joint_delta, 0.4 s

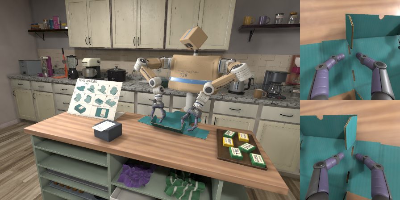R joints 92 20 -125 103 -31 -34 -113, 465 -107 21, 52 26 -82, 15 -96 -22, 27, tips 0 -23 146, 0 21 145. L joints 91 20 -124 103 -33 -35 -111, 462 102 21, 52 -26 -81, -13 -97 23, 28, tips 0 23 146, 0 -21 144. Torso joints 550. Base. Camera 1411 366 468, -84 -48 -27, -50 86 3

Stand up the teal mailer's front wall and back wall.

R542511521536449517538524t500500500i500524506 L542512522538446516541524i500476506 B500500500
